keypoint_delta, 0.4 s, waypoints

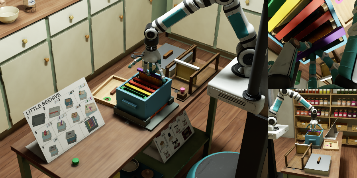R 92 1287 1945, 0 100 0, 61 0 80, 14, tips 0 -16 145, 112 -37 130, 8 12 144, -7 12 144, -111 -37 129. Base. Camera 1488, 0 58 81, 100 0 0

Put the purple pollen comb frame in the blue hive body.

R501538500508501510491501488t500523484i500500500m499482491r501483491l500500500
